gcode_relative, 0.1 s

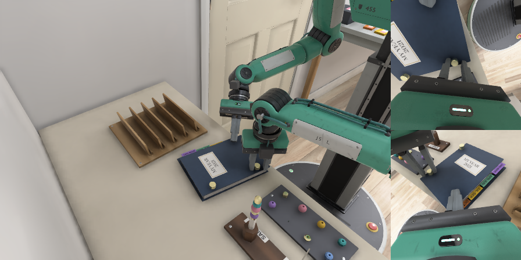R 386 -232 40, 65 52 -56, 62 -78 0, 0. L 415 -108 41, 0 0 -100, -74 67 0, 27. Base. Camera 851 152 617, -46 -58 -67, -77 64 -2

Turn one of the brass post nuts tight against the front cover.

T2 G91 G1 X0.1 Y0.1 Z-0.6 A0.0 B0.1 C6.2 S27.2
